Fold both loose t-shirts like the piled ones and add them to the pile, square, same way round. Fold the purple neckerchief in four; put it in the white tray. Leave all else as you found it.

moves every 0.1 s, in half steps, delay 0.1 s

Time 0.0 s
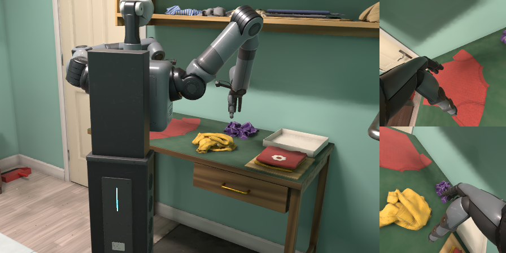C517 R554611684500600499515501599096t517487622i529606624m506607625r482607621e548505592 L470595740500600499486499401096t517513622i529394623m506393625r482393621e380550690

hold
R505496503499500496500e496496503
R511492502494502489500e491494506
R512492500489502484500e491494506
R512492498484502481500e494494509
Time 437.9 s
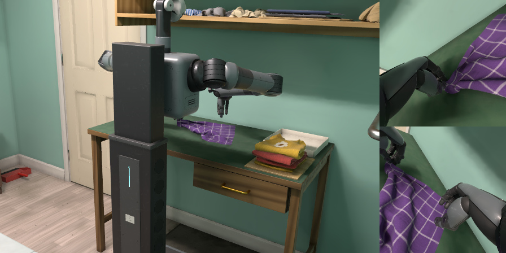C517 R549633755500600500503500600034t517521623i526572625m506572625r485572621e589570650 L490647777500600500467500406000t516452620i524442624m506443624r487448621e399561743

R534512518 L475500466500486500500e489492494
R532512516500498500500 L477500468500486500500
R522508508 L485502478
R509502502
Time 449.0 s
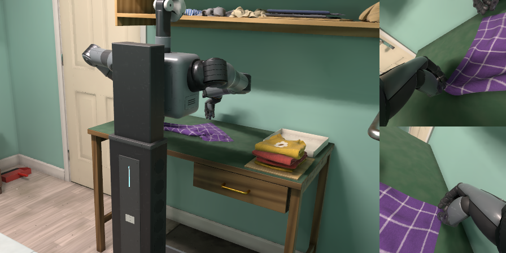C517 R535646788500600500475500597015t516532623i525563626m506563625r486560621e561574680 L465647762499600500486500401000t516452620i524442624m506444624r487448621e383554732

R500506500500496500500r499507500
R502504500500494500500t500498500i500501499
R502504502i500500499m500500499
R502506502500496500500
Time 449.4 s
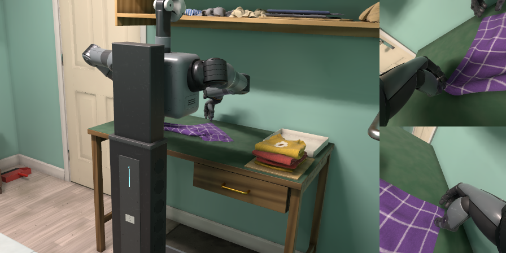C517 R535647788500600500471500596038t516519623i526574625m506574625r485573621e560575680 L465647762499600500486500401000t516452620i524442624m506444624r487448621e383554732

R500506500500496500500
R500506500500494500500
R502504502
R502504502500496500500
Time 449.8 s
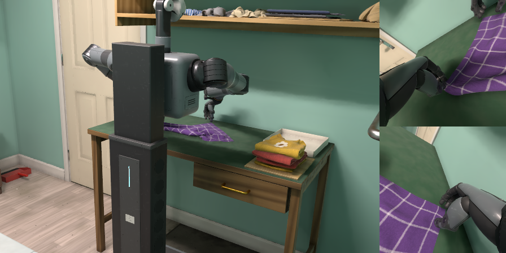C517 R535648788500600500468500595038t516519623i526574624m506574624r485574621e558576681 L465647762499600500486500401000t516452620i524442624m506444624r487448621e383554732

R500504500500494500500
R500504500
hold
hold
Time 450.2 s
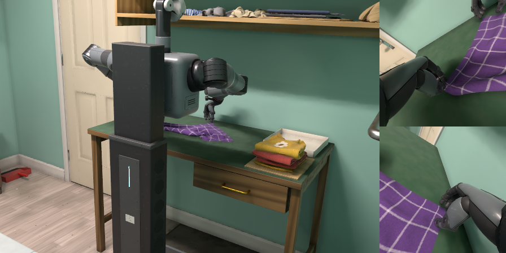C517 R536649788500600500465500594038t516519623i526574624m506574624r485574621e557576681 L465647762499600500486500401000t516452620i524442624m506444624r487448621e383554732

hold
R502512500
R502522500
R500518500
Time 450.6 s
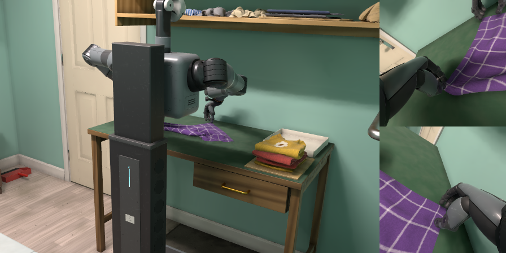C517 R536651788500600500465500594038t516519623i526574624m506574624r485574621e557577681 L465647762499600500486500401000t516452620i524442624m506444624r487448621e383554732

hold
hold
hold
R500504500
R500510500
